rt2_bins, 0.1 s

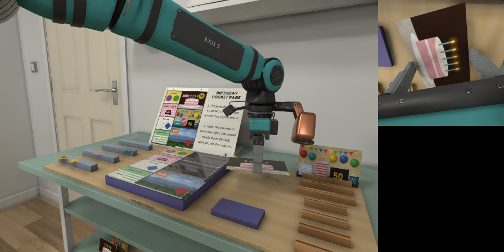R 598 -491 81, 0 0 -100, 100 -1 0, 101. Camera -8 -464 288, 95 26 -19, 26 -97 0

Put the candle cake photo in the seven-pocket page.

0 133 145 129 128 128 120 27
